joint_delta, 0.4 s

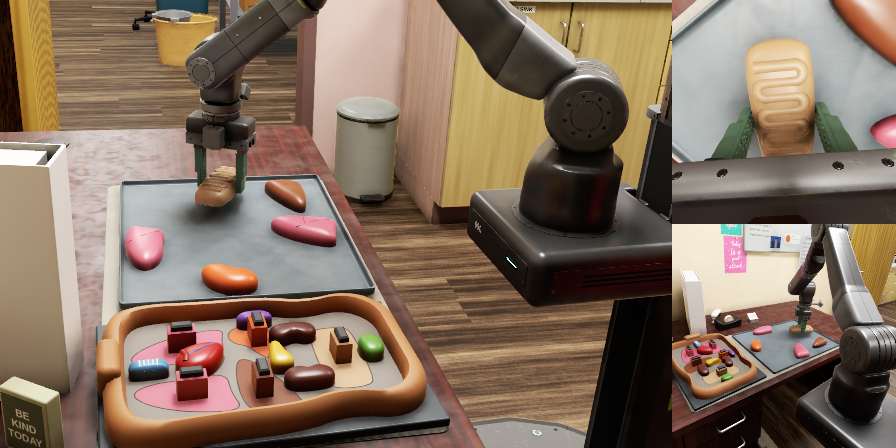R joints 26 58 72 0 50 93, 559 -314 805, 0 0 -100, -88 48 -1, 60. Torso joints 451. Camera 750 1120 1401, -25 -87 -42, -97 25 5

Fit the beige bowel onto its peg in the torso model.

R465430551501519512490
